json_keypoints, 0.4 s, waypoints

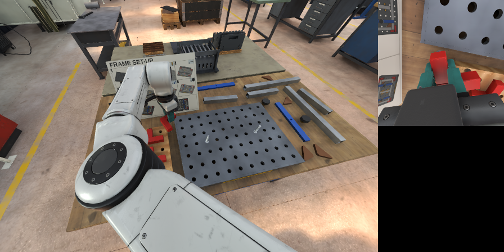R 902 193 72, 0 0 -100, -92 -40 0, 25. Base. Head -12 55. Camera 513 180 539, 56 -12 -82, -21 -98 0
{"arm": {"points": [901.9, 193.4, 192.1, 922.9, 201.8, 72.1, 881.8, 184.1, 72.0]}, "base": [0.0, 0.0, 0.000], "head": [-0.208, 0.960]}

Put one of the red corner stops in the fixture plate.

{"arm": {"points": [918.2, 111.9, 186.1, 934.3, 112.6, 66.0, 901.7, 111.4, 66.1]}, "base": [0.2, 0.1, 0.000], "head": [-0.206, 0.961]}
